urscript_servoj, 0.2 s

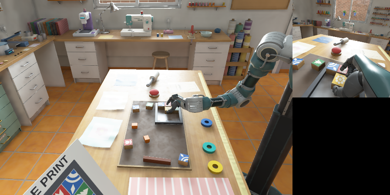R joints -17 12 32 113 -43 -98 116, 213 -563 51, 12 -58 -81, -80 -54 27, 29, tips 15 16 124, 16 77 125, 6 43 74, -10 40 64, -21 39 60. Torso joints 778. Base. Camera 1010 -97 702, -66 -52 -54, -61 79 -2
servoj([-0.3004, 0.2097, 0.5623, 1.9714, -0.7470, -1.7085, 2.0258])
rq_move(178)
set_thumb([0.015, 0.016, 0.124])
set_index([0.016, 0.077, 0.125])
set_middle([0.006, 0.043, 0.074])
set_ring([-0.010, 0.040, 0.064])
set_little([-0.021, 0.039, 0.060])
set_torso([0.778])
set_base([0.000, 0.000, 0.0000])

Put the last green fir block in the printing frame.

servoj([-0.3091, 0.2091, 0.5731, 1.9763, -0.7388, -1.7015, 2.0236])
set_index([0.015, 0.077, 0.125])
set_middle([0.006, 0.043, 0.073])
set_ring([-0.010, 0.040, 0.066])
set_little([-0.021, 0.039, 0.059])
set_base([0.000, 0.000, -0.0002])
